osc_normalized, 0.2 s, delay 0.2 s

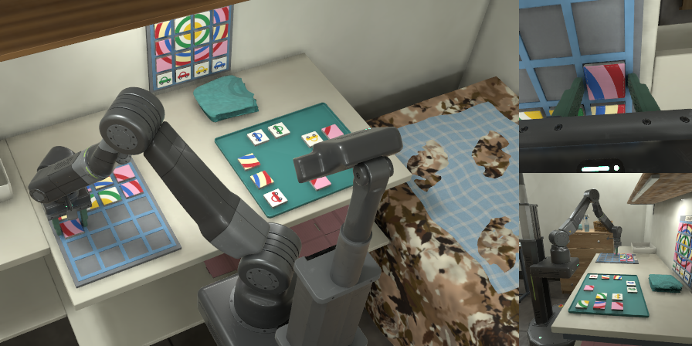R 485 333 25, 0 0 -100, 1 100 0, 58. Base. Camera -678 526 1473, 57 -37 -74, -47 -88 7

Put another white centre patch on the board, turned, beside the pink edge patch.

[-0.012, -0.190, 0.158, -0.002, 0.002, -0.041, -0.05, 0.000, 0.000, 0.000]
